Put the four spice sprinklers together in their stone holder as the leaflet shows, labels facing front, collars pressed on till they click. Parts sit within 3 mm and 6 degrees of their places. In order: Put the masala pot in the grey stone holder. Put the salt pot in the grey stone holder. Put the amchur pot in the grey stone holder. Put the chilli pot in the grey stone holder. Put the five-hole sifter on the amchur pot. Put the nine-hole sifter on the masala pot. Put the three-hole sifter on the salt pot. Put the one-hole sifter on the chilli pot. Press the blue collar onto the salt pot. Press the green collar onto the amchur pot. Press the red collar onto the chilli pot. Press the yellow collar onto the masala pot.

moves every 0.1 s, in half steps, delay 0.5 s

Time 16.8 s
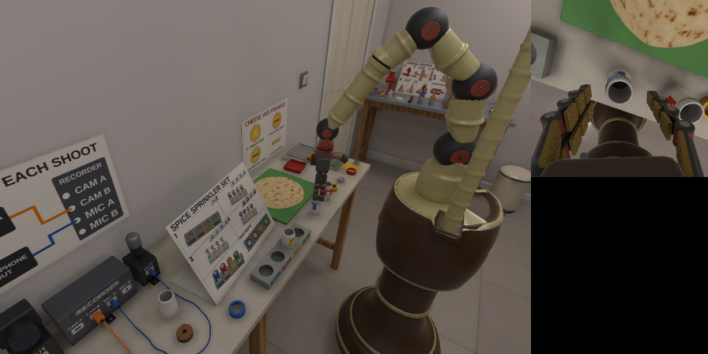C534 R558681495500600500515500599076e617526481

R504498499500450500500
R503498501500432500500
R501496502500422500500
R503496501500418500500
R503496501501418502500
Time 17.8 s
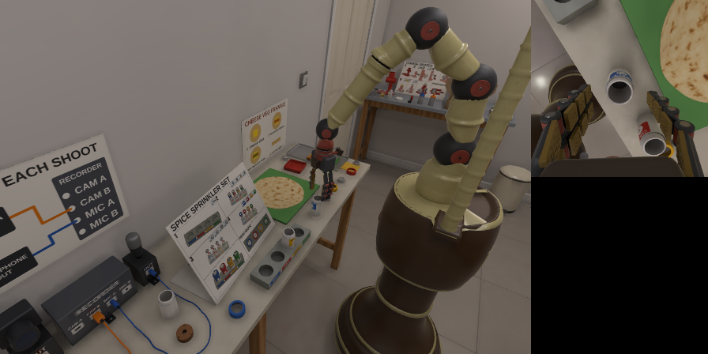C534 R558681495500600500443500582076e617526481

R503496501500458500500
R503498501500478500500
Re484494501
hold
hold
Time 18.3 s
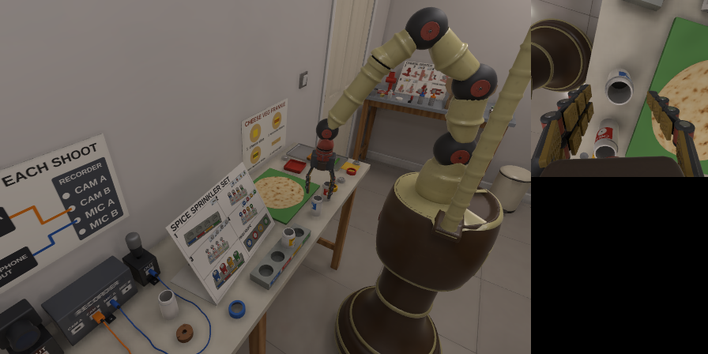C534 R557681495500600500403500523076e617526481

R504496499500526500500
R504496499500554500500
R504496499500576500500
R503498501498586501500
R503498501498590501500
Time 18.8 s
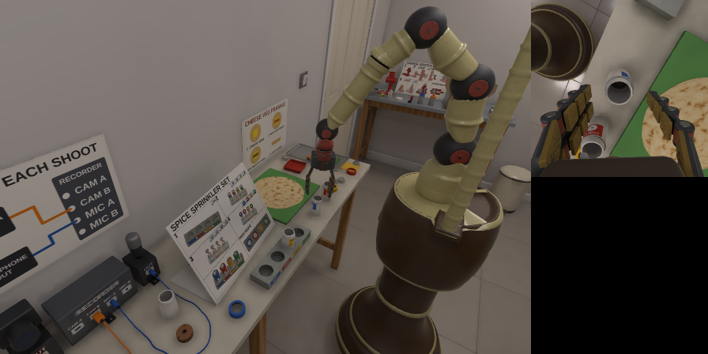C534 R557681495500600500400500509076e616525481

R503496501500590500500
R503496501500590500500
R503496501500590500500
R503498501500590500500
R503496501500590500500
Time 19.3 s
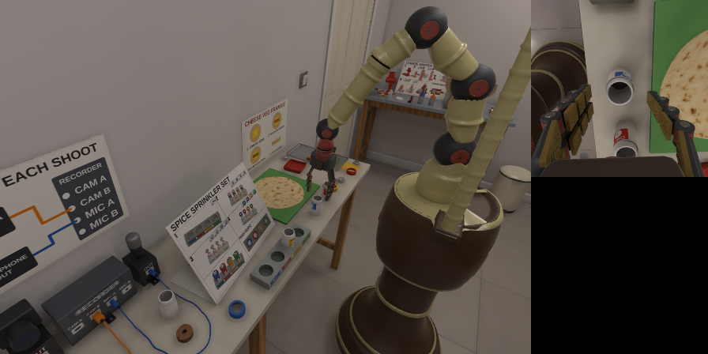C534 R558681495500600500422500563076e616525481

R503496501500590500500
R503496501498590501500
R502498499498590501500
R503498501500590500500
R503496501500590500500
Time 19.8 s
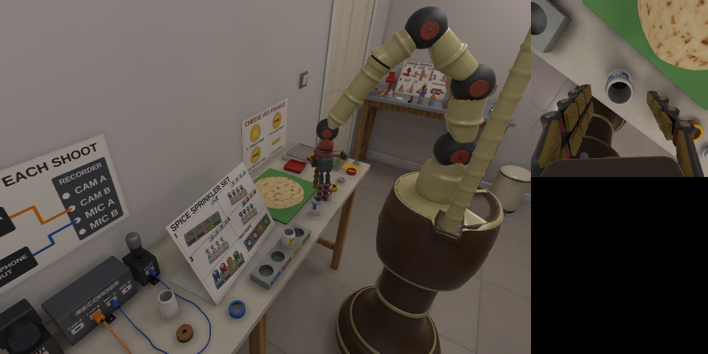C534 R557681495500600500495500600076e616525481

R503496501500590500500
R503496501500588500500
R503496501498582501500
R502496499498566501500
R504498499500548500500
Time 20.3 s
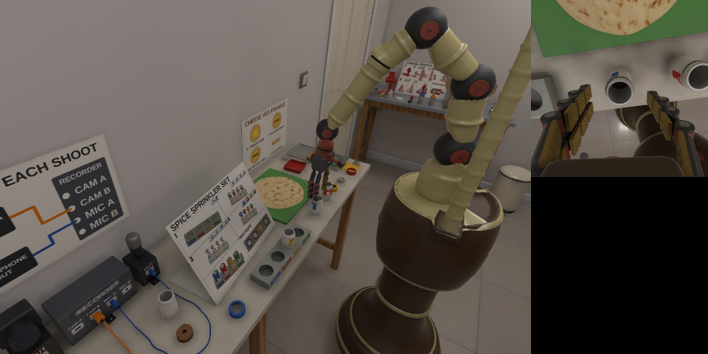C534 R557681495500600500571500571076e616526481

R503498501500524500500
R503496501500508500500
hold
hold
R503512501501528502487
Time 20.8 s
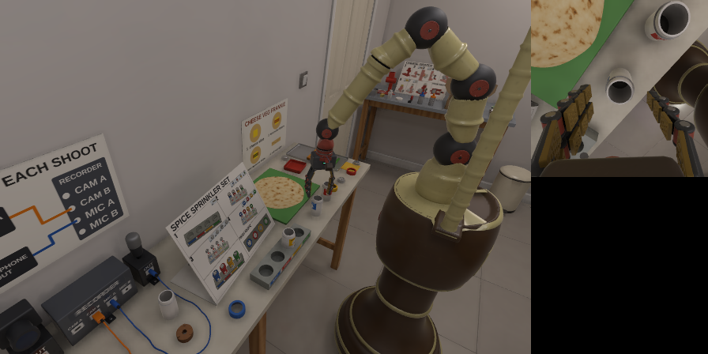C534 R557681495500600500600500507076e616525481

R503526501501558502500
R504534502498578501500
R503532501498582501500
R504532499500564500500
R504530499500538500460
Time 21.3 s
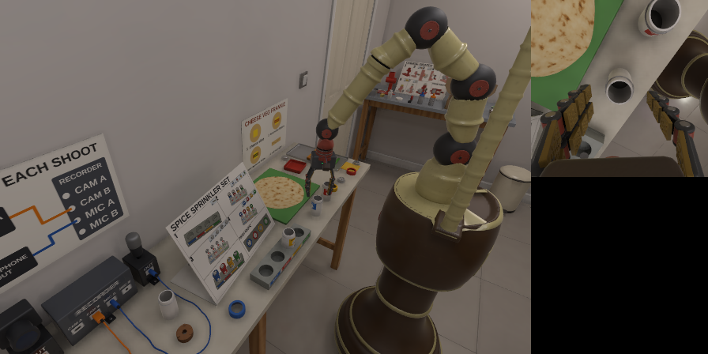C534 R557681495500600500600500497076e616526481

R503516501501516502460
R503504501501504502460
R503496501501500502460
R504496499500500500490
R503496501498500501490
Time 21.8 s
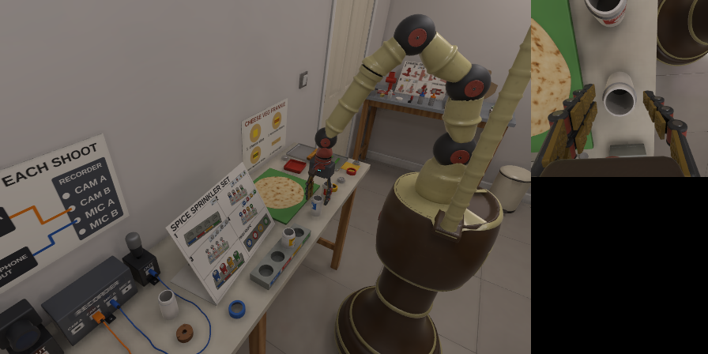C534 R558691495500600500579500439062e610530483

R503498501498500501490
R503498501500500500500
hold
hold
hold
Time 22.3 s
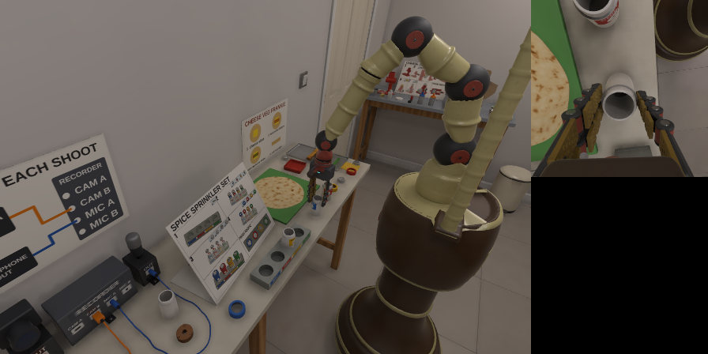C534 R558692495500600500576500435046e609532483

hold
R503468501
R503438501
R498414494500498500500
R493406483500492500500
R476408463500474500500
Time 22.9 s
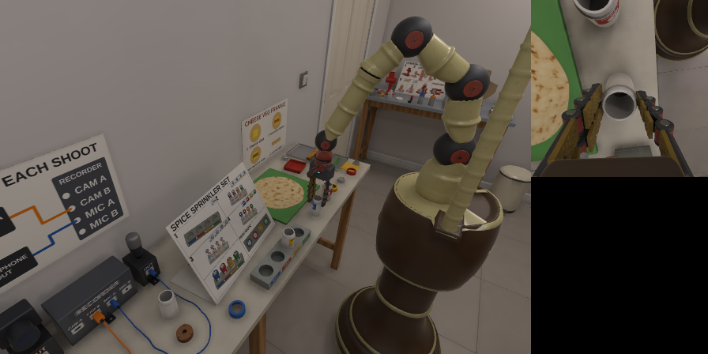C534 R558692495500600500576500436046e609532483

R460420440499454498500
R445446417499438498500
R435468402499426498500
R430484395500416500500
R429488393498408501500
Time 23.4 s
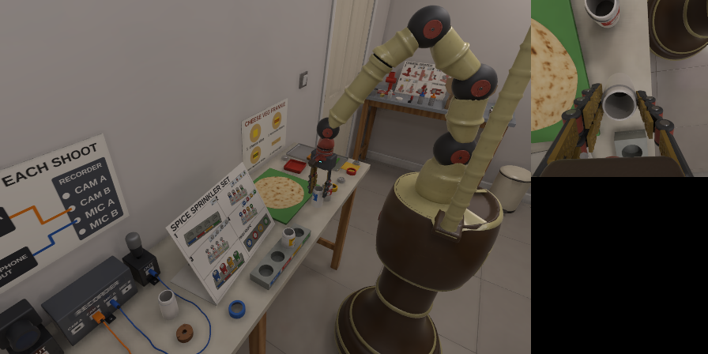C534 R557677493499600500578501437046e619524480

R431490392498406501500
R432490394498406501500
R432490394498404501500
R429490393498404501500
R429492393498408501500
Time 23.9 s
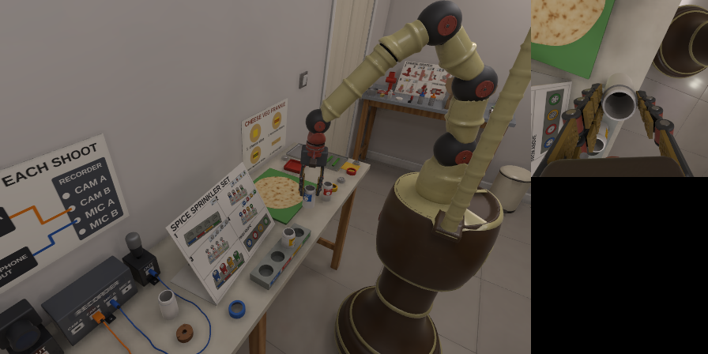C534 R542665472500600501600500491046e618522470

R431494392498412501500
R434500397498422501500
R438508402498432501500
R446524416498446501500
R455536432497462502500
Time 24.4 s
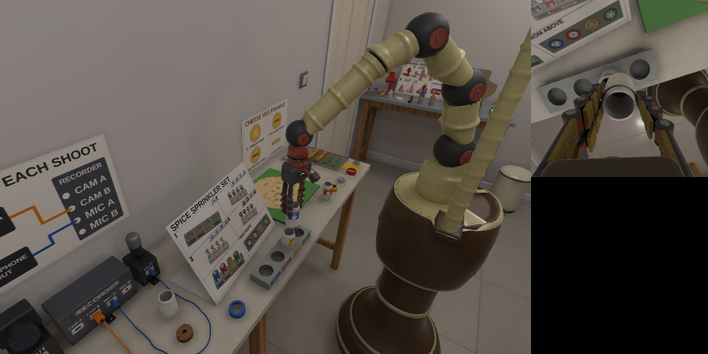C534 R523663443500600501572499570046e605528458

R472542458497480502500
R488536479
R501520494499498503500
hold
R503496501
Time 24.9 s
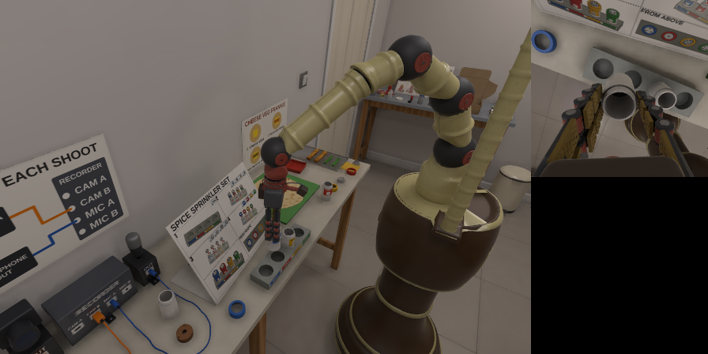C534 R506665417501600501513499599046e592541445

hold
hold
hold
R503516501
R504536499
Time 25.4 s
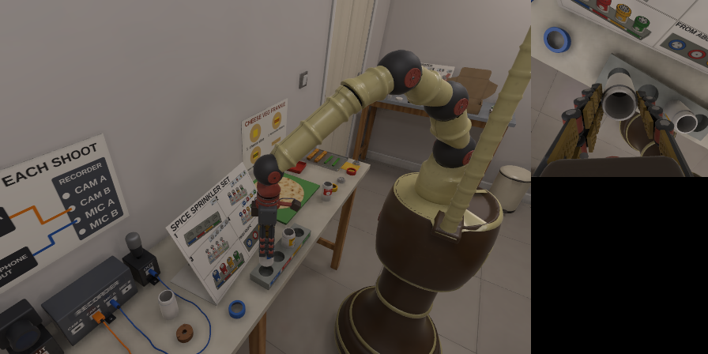C534 R502673411500600500504500600046e587547442

R504544499
R502534499
R503526501
R504520502
R504522502
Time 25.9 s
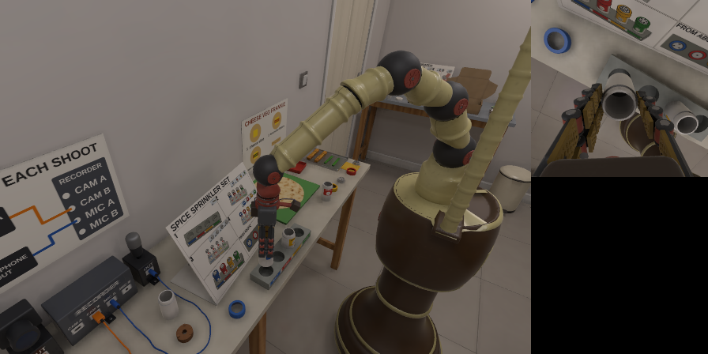C534 R501674411500600500504500600046e586548441

R504524502
R503524501
R502518499
R504510499
hold
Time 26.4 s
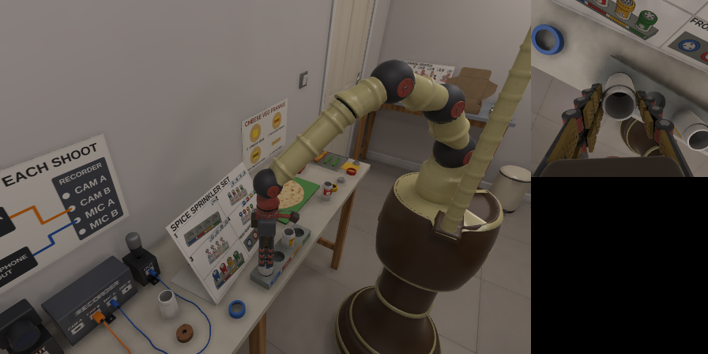C534 R501684411500600500504500600046e583553440

hold
R503498501500500500510
hold
hold
hold
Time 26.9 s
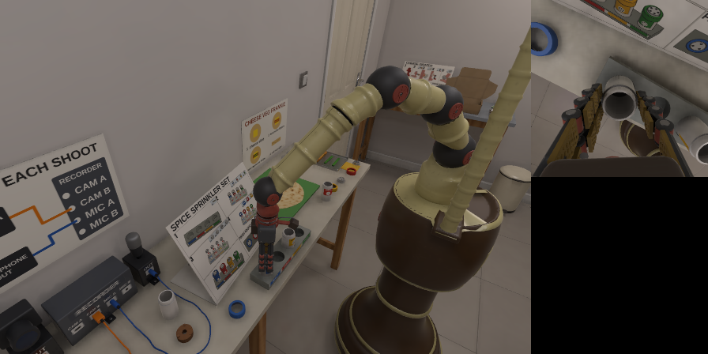C534 R501690411500600500504500600046e581556439

hold
R503498501500500500500
hold
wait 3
R504482502
R504460502
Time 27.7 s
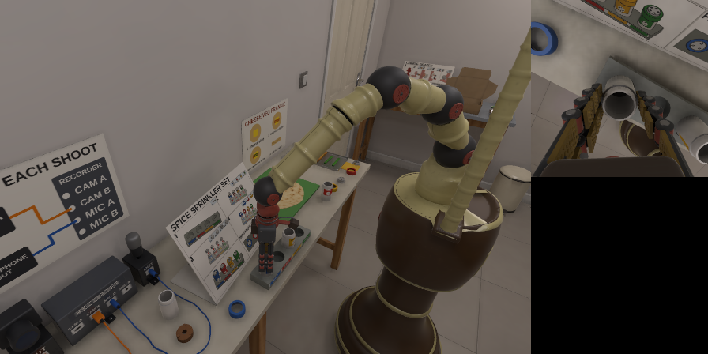C534 R502690411500600500504500600046e581556439

R503436501
R504420499
R504426499
R503442501
R503466501
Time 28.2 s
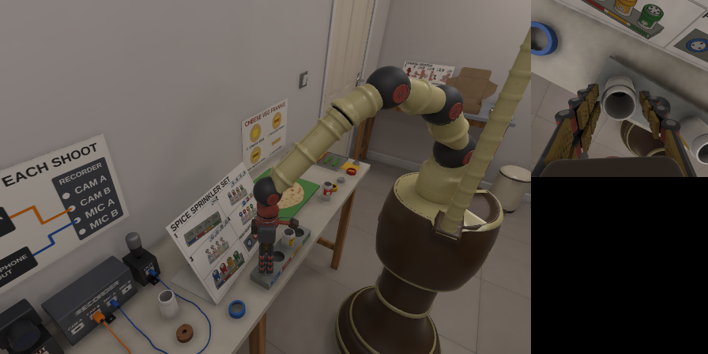C534 R502690411500600500504500600056e581556440

R500482500
hold
hold
hold
B500502500
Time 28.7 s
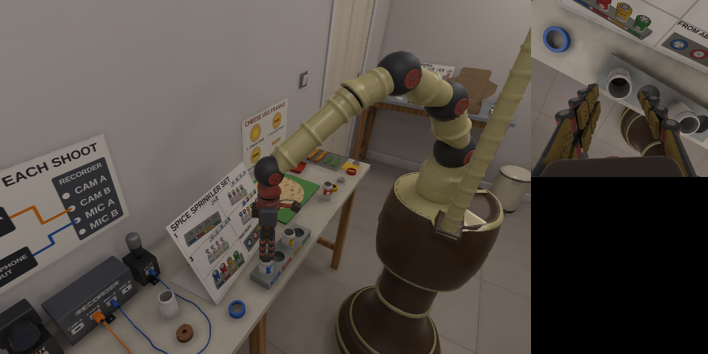C534 R502673411500600500504500600056e587547442

B501508500
B502516500
B503525500
B505533501
B506540501
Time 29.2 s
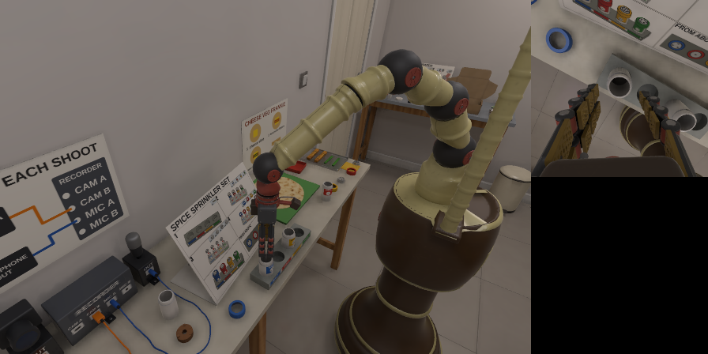C534 R502671411500600500504500600056e587546442

B506546501
B506551500
B507553501
B507554501
B507554501
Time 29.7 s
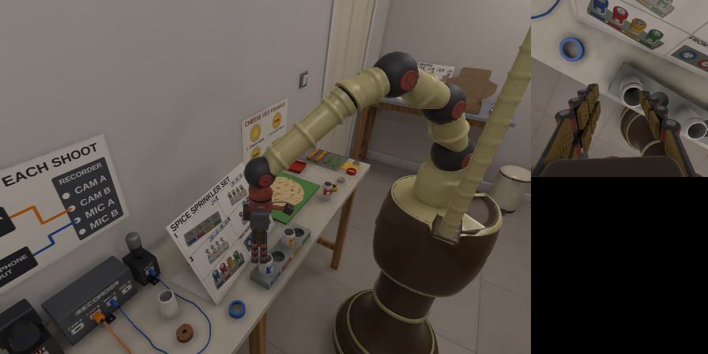C534 R495671403500600500504500600056e580547434

B507552501
B506549501
B505544500
B505538500
B504531501
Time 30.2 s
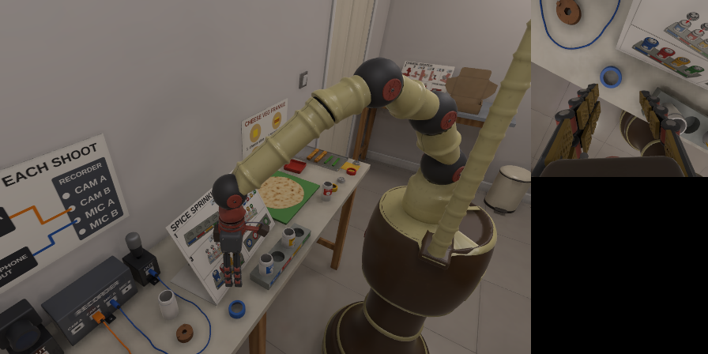C534 R477671382500600500503500600056e562547414

B503522501
B502513500
hold
hold
hold
